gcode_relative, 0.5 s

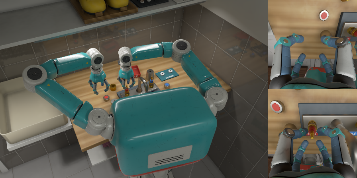R 401 73 942, 0 -1 -100, -54 -84 0, 31, tips 0 -22 123, 23 0 123, 0 22 124, -23 0 123. L 361 232 987, 0 0 -100, 85 -53 0, 54, tips 0 34 123, 34 0 123, 0 -34 123, -34 0 123. Base. Camera -542 255 1857, 69 -17 -70, -24 -97 0

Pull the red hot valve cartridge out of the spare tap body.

T1 G91 G1 X-0.5 Y0.3 Z-28.7 A0.0 B0.0 C0.0 S11.7
T1 M100 (thumb) 0.0 7.6 0.0
T1 M100 (index) -6.7 0.0 0.1
T1 M100 (middle) 0.0 -8.2 -0.8
T1 M100 (ring) 7.8 0.0 -0.8
